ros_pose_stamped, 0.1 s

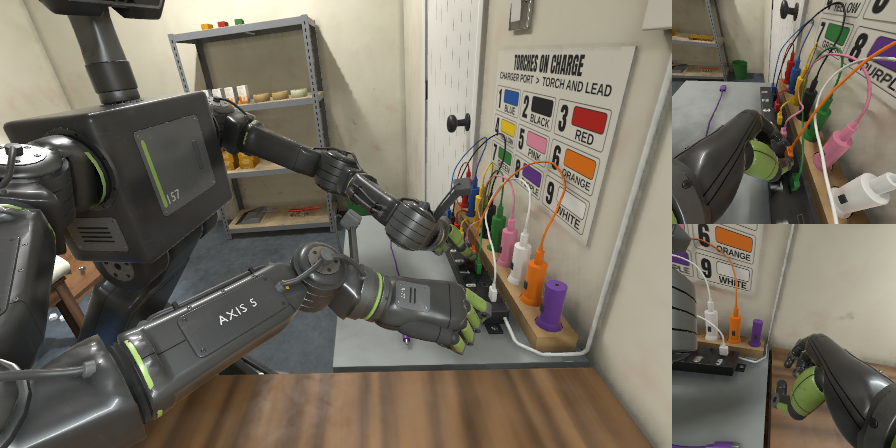R 566 -135 890, 35 38 -85, 94 -15 32, 10, tips 18 29 106, 18 65 108, 7 44 74, -10 40 66, -21 39 59. L 615 123 854, 67 18 -72, 26 -97 0, 3, tips 12 -34 124, 17 -59 126, 7 -45 64, -10 -43 56, -22 -42 51. Base. Camera 523 -511 1241, -25 86 -44, 97 22 -11
right_pose: {position: {x: 0.5657, y: -0.1354, z: 0.8896}, orientation: {x: -0.710, y: -0.651, z: -0.268, w: 0.022}}
right_gripper: {position: 0.0102}
right_thumb: {thumb_x: 0.0176, thumb_y: 0.0291, thumb_z: 0.1064}
right_index: {index_x: 0.0178, index_y: 0.0651, index_z: 0.1079}
right_middle: {middle_x: 0.0065, middle_y: 0.0436, middle_z: 0.0744}
right_ring: {ring_x: -0.0098, ring_y: 0.0404, ring_z: 0.0659}
right_little: {little_x: -0.0213, little_y: 0.0389, little_z: 0.0594}
left_pose: {position: {x: 0.6154, y: 0.1233, z: 0.8538}, orientation: {x: -0.919, y: -0.123, z: -0.371, w: 0.049}}
left_gripper: {position: 0.0026}
left_thumb: {thumb_x: 0.0122, thumb_y: -0.0342, thumb_z: 0.1239}
left_index: {index_x: 0.0167, index_y: -0.0585, index_z: 0.1257}
left_middle: {middle_x: 0.0067, middle_y: -0.0451, middle_z: 0.0636}
left_ring: {ring_x: -0.0099, ring_y: -0.0432, ring_z: 0.0563}
left_little: {little_x: -0.0222, little_y: -0.0420, little_z: 0.0512}
base: {forward: 0.0000, left: 0.0000, turn_left: 0.000}

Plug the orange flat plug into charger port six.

right_pose: {position: {x: 0.5666, y: -0.1351, z: 0.8890}, orientation: {x: -0.710, y: -0.651, z: -0.268, w: 0.022}}
right_gripper: {position: 0.0100}
right_index: {index_x: 0.0178, index_y: 0.0650, index_z: 0.1079}
right_middle: {middle_x: 0.0065, middle_y: 0.0436, middle_z: 0.0746}
right_ring: {ring_x: -0.0098, ring_y: 0.0404, ring_z: 0.0660}
right_little: {little_x: -0.0210, little_y: 0.0389, little_z: 0.0594}
left_pose: {position: {x: 0.6156, y: 0.1225, z: 0.8401}, orientation: {x: -0.922, y: -0.121, z: -0.365, w: 0.048}}
left_gripper: {position: 0.0000}
left_thumb: {thumb_x: 0.0185, thumb_y: -0.0732, thumb_z: 0.1035}
left_index: {index_x: 0.0240, index_y: -0.0202, index_z: 0.1027}
left_middle: {middle_x: 0.0066, middle_y: -0.0451, middle_z: 0.0624}
left_ring: {ring_x: -0.0100, ring_y: -0.0433, ring_z: 0.0560}
left_little: {little_x: -0.0220, little_y: -0.0420, little_z: 0.0514}
